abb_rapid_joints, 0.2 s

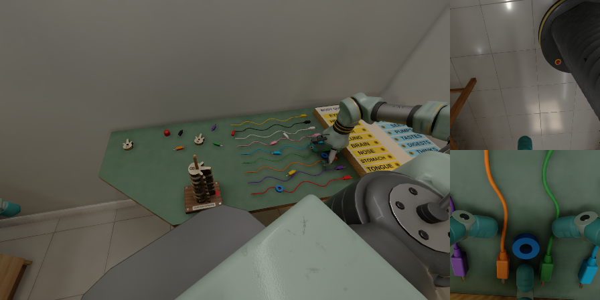R joints 96 102 -123 94 -114 75 -158, 238 -636 8, -1 1 -100, 65 -76 -1, 55, tips 0 -36 138, 31 18 138, -31 18 137. L joints 125 54 -94 125 -101 120 -58, 348 239 340, 0 0 -100, 0 -100 0, 142, tips 0 82 147, 71 -41 147, -71 -41 147. Torso joints 328. Base. Head -34 50. Camera 87 -45 598, 53 -36 -77, -56 -83 0
T_ROB_R: MoveAbsJ [96.4,101.6,-122.8,94.0,-114.0,75.4,-158.4], vmax, fine, tool0;
T_ROB_R: g_MoveTo 54.9;
T_ROB_R: Set_thumb [0.0,-35.6,137.6];
T_ROB_R: Set_index [30.5,18.0,137.7];
T_ROB_R: Set_middle [-30.5,17.7,137.4];
T_ROB_L: MoveAbsJ [124.6,53.9,-94.3,125.3,-100.8,120.3,-58.4], vmax, fine, tool0;
T_ROB_L: g_MoveTo 142.1;
T_ROB_L: Set_thumb [0.0,82.0,146.6];
T_ROB_L: Set_index [71.1,-41.0,146.5];
T_ROB_L: Set_middle [-71.1,-41.0,146.5];
Set_torso [327.7];
Set_base [0.0,0.0,0.0];
Set_head [-34.3,50.2];

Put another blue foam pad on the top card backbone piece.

T_ROB_R: MoveAbsJ [96.5,101.9,-123.3,94.7,-114.6,74.1,-156.9], vmax, fine, tool0;
T_ROB_R: g_MoveTo 51.6;
T_ROB_R: Set_thumb [0.0,-33.7,134.5];
T_ROB_R: Set_index [29.0,16.9,134.6];
T_ROB_R: Set_middle [-28.9,16.9,134.2];
Set_base [0.1,0.1,0.0];
